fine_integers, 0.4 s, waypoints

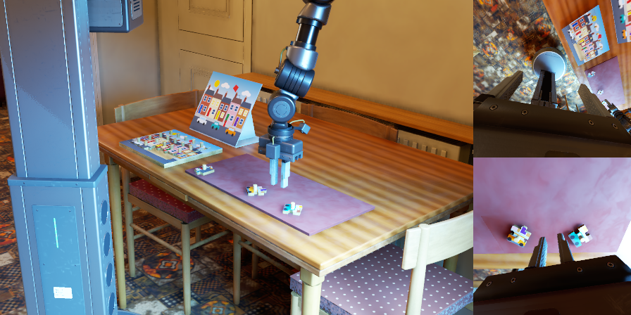R 11 -547 841, 0 0 -100, -58 -81 0, 22. L 316 27 1257, 0 0 -100, 0 -100 0, 110. Base. Camera -1392 -494 1420, 94 4 -34, 5 -100 1
1090,-54652,84100,29873,-9647,-6,2200,31555,2738,125696,31413,1,-10,11000,0,0,0

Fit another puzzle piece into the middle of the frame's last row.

-4763,-57931,83600,29913,-9530,39,2199,31662,2788,125665,31414,1,4,11000,-6,-23,8
